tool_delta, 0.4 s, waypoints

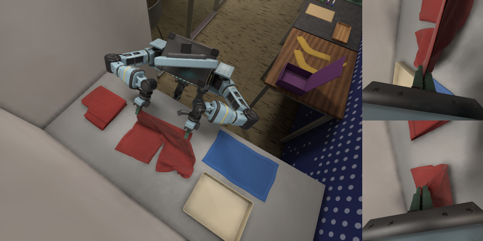R -239 920 484, -42 81 -42, 37 57 73, 3. L 66 911 325, -27 80 -53, 37 60 71, 3. Base. Camera 1907, 3 90 43, 100 -4 0

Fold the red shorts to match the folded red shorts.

R491588523473496496500 L497588521472500500498 B500500500
